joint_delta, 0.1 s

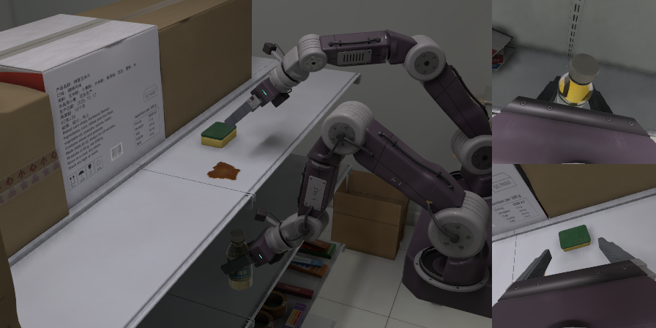R joints -24 29 66 -27 47 40, 633 -24 1411, 71 -4 -71, -6 -100 0, 110. L joints -2 50 123 1 -42 0, 566 172 1097, 76 -2 -65, -3 -100 0, 60. Torso joints 886. Camera 46 1231 1973, 37 -81 -45, -91 -42 0

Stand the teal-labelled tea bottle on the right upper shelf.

R500499501501500500500 L470568380493535504484
